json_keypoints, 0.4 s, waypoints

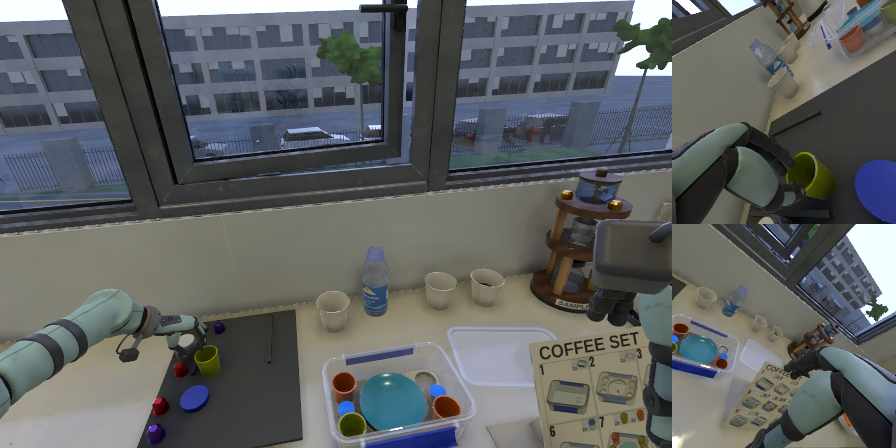R 363 -77 1212, 0 -1 -100, 100 0 0, 81, tips 13 -10 103, 18 89 104, 3 90 105. L 509 564 843, 9 -4 -100, -89 45 -10, 18, tips 13 -24 104, 18 -55 105, 4 -55 105. Base. Camera 152 38 1394, 83 36 -43, 38 -92 -5
{"right": {"points": [363.4, -76.6, 1332.2, 312.8, -77.4, 1212.3, 413.4, -77.4, 1212.0], "thumb": [12.6, -10.4, 103.3], "index": [17.8, 89.0, 104.3], "middle": [3.4, 89.6, 105.3]}, "left": {"points": [498.3, 568.9, 962.2, 491.9, 572.3, 840.9, 525.6, 555.4, 844.6], "thumb": [12.9, -24.3, 103.9], "index": [17.7, -54.7, 105.5], "middle": [3.9, -54.8, 104.9]}, "base": [0.0, 0.0, 0.000]}

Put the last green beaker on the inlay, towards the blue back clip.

{"right": {"points": [363.3, -77.0, 1332.2, 312.6, -77.7, 1212.4, 413.2, -77.7, 1212.1]}, "left": {"points": [496.3, 569.8, 926.9, 488.3, 573.9, 805.4, 525.3, 555.4, 809.4], "thumb": [12.9, -22.3, 104.9], "index": [17.7, -56.7, 105.5], "middle": [3.9, -56.8, 105.9]}, "base": [0.1, 0.1, 0.000]}
